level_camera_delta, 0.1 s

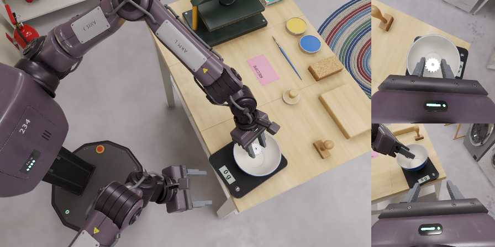R 23 776 119, 73 67 12, 16 0 -99, 69. L 191 832 247, 34 87 -36, -73 0 -68, 40. Camera 935, -3 93 37, 100 4 0

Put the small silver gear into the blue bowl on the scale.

R501500500 L502530498500500500461
